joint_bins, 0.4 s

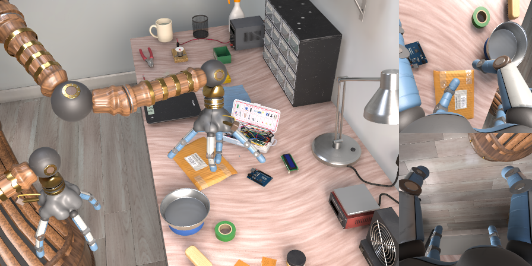R joints 28 41 -94 105 42 -99 -15, 494 52 1, 0 0 -100, 0 100 0, 195, tips 0 -110 179, 109 0 179, 0 109 179, -109 0 179. L joints -14 66 89 81 -45 -99 50, 751 459 110, 24 -32 -92, 39 -83 39, 49, tips 0 35 179, 146 0 157, 0 -34 178, -146 0 158. Torso joints 364. Camera 1379 -327 1087, -50 57 -65, 78 63 -5

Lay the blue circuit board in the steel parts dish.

128 128 128 128 128 128 128 255 128 128 128 128 128 128 128 128 128 128 128 128 172 131 88 48 101 151 127 65 128 128 128 128 128 128 128 128 128 128 128 128 129
